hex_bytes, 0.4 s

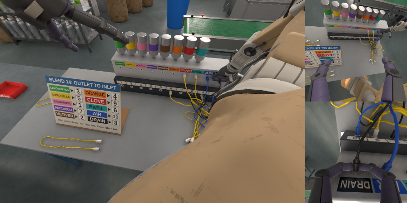R 406 529 568, 4 94 35, -99 0 13, 9, tips 0 -13 129, 0 13 129. L -134 149 288, 33 81 48, 94 -25 -22, 126, tips 0 75 146, 0 -74 147. Base. Head -45 52. Camera 704, 0 79 61, 100 0 0

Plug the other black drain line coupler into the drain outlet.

7B58008207FE813801FFF8008008008008008007FC8007FD800800800000800800800800800800800800800800800
